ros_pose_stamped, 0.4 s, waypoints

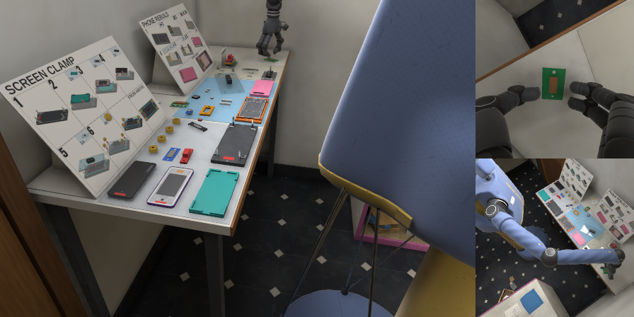R 918 -639 887, 1 0 -100, -1 100 0, 47, tips 0 -35 159, 15 34 160, -15 34 160. Base. Camera -85 649 1366, 57 -60 -56, -72 -69 0
pose: {position: {x: 0.9178, y: -0.6394, z: 0.8870}, orientation: {x: -0.007, y: 1.000, z: 0.000, w: 0.003}}
gripper: {position: 0.0465}
thumb: {thumb_x: 0.0000, thumb_y: -0.0353, thumb_z: 0.1588}
index: {index_x: 0.0152, index_y: 0.0336, index_z: 0.1602}
middle: {middle_x: -0.0152, middle_y: 0.0338, middle_z: 0.1605}
base: {forward: 0.0000, left: 0.0000, turn_left: 0.000}

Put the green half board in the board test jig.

pose: {position: {x: 0.9144, y: -0.6415, z: 0.8597}, orientation: {x: -0.007, y: 1.000, z: 0.006, w: -0.001}}
gripper: {position: 0.0471}
thumb: {thumb_x: 0.0000, thumb_y: -0.0355, thumb_z: 0.1585}
index: {index_x: 0.0152, index_y: 0.0340, index_z: 0.1600}
middle: {middle_x: -0.0152, middle_y: 0.0341, middle_z: 0.1601}
